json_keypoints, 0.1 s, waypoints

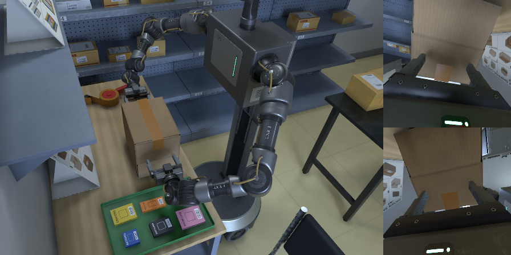R 454 -196 144, 10 98 -16, -100 9 -2, 100. L 491 162 145, -10 -99 -14, 99 -10 0, 100. Base. Camera 807 938 1123, -36 -63 -68, -89 45 6
{"right": {"points": [442.8, -313.6, 163.0, 513.8, -201.3, 145.6, 394.8, -190.0, 143.2]}, "left": {"points": [502.9, 280.1, 161.3, 550.6, 155.8, 144.9, 431.2, 167.8, 144.9]}, "base": [0.0, 0.0, 0.000]}

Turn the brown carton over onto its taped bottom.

{"right": {"points": [443.1, -312.5, 161.5, 514.7, -200.4, 144.9, 395.7, -188.1, 145.0]}, "left": {"points": [502.7, 279.9, 161.1, 550.4, 155.6, 144.7, 431.1, 167.6, 144.6]}}
